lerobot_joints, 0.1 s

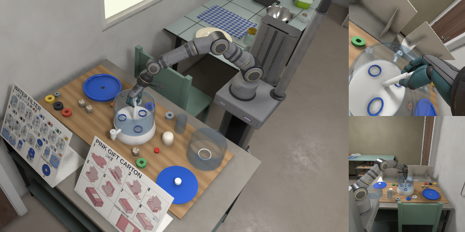R joints 45 46 8 71 17 31 -38, 545 -341 194, -2 0 -100, 96 -28 -2, 10, tips 11 27 104, 20 50 105, 5 50 105. Torso joints 579. Base. Camera 1314 358 1317, -57 -34 -75, -62 78 11
{"j1.pos": 45.1, "j2.pos": 46.4, "j3.pos": 7.9, "j4.pos": 71.2, "j5.pos": 17.0, "j6.pos": 30.9, "j7.pos": -37.5, "grip.pos": 13, "thumb_x.pos": 11.3, "thumb_y.pos": 27.0, "thumb_z.pos": 104.4, "index_x.pos": 19.6, "index_y.pos": 49.8, "index_z.pos": 104.8, "middle_x.pos": 5.0, "middle_y.pos": 50.2, "middle_z.pos": 104.6, "t1.pos": 578.5, "forward.pos": 0.0, "left.pos": 0.0, "turn_left.pos": 0.0}

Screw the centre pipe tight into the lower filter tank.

{"j1.pos": 17.8, "j2.pos": 45.5, "j3.pos": -23.8, "j4.pos": 76.6, "j5.pos": 11.8, "j6.pos": 25.7, "j7.pos": 10.7, "grip.pos": 0, "thumb_x.pos": 14.9, "thumb_y.pos": 43.7, "thumb_z.pos": 98.6, "index_x.pos": 18.5, "index_y.pos": 43.5, "index_z.pos": 102.6, "middle_x.pos": 4.6, "middle_y.pos": 44.2, "middle_z.pos": 102.3, "t1.pos": 578.2, "forward.pos": -0.1, "left.pos": 0.0, "turn_left.pos": 0.0}
